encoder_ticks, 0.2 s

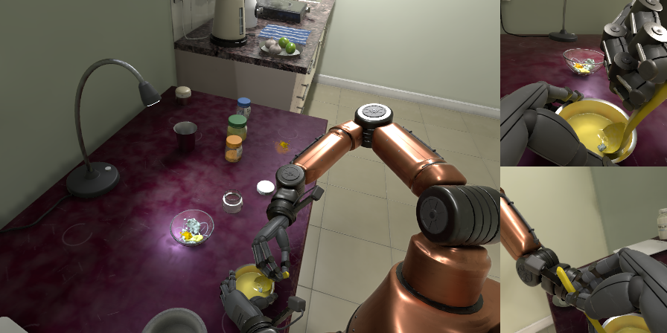R joints 89 71 75 129 -7 28 -30, 361 -122 129, -25 91 -35, 92 33 22, 0, tips 13 33 104, 18 46 106, 3 44 105, -11 42 102. L joints -5 57 10 115 -66 -32 65, 406 -147 34, -38 -72 -57, -88 47 0, 81, tips 13 11 103, 19 -91 104, 4 -84 106, -10 -81 102. Torso joints 7. Camera 480 164 634, -10 -76 -65, -99 7 8
3057,2852,2899,3511,1969,2364,1702,0,13,33,104,18,46,106,3,44,105,-11,42,102,1995,2702,2164,3354,1301,1682,2792,81,13,11,103,19,-91,104,4,-84,106,-10,-81,102,7

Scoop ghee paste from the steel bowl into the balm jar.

3057,2852,2898,3509,1968,2364,1702,0,12,60,90,16,27,96,4,37,101,-10,38,100,1996,2703,2164,3351,1295,1689,2800,70,13,1,105,15,-76,107,5,-80,106,-10,-82,103,7
